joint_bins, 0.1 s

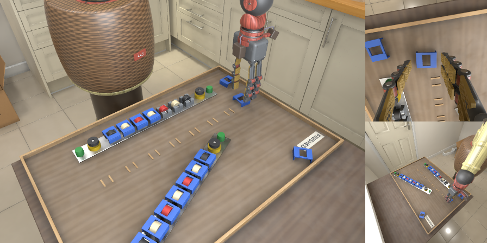R joints -4 30 39 81 0 31 114, 613 46 60, -1 0 -100, 94 -34 -1, 59. Torso joints 367. Base. Camera 940 -641 599, -48 57 -67, 78 63 -2

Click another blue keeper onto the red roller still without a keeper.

128 130 128 127 128 127 128 114 128 128 128 128
